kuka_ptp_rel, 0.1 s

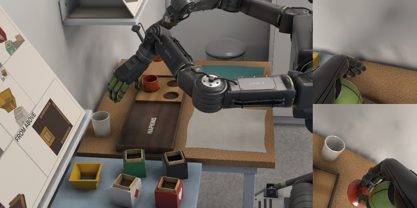R joints 99 33 -81 92 -118 93 -110, 577 -156 103, -1 -1 -100, 96 -26 -1, 10, tips 15 35 125, 21 60 125, 3 59 126, -12 54 122, -28 56 110. L joints 94 20 -78 75 50 -94 98, 645 107 89, 18 -18 -97, -73 -69 -1, 82, tips 15 2 124, 21 -95 125, 4 -95 125, -12 -96 122, -28 -96 107. Torso joints 226. Base. Camera 243 1559 937, 17 -84 -52, -98 -16 -6

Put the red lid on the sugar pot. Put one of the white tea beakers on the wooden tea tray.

R: PTP_REL {A1 0.22, A2 -3.24, A3 -0.29, A4 -1.82, A5 -0.21, A6 0.50, A7 1.34}
R: GRIP(0.0)
L: PTP_REL {A1 0.24, A2 0.18, A3 0.12, A4 -3.39, A5 -0.37, A6 0.03, A7 -1.34}
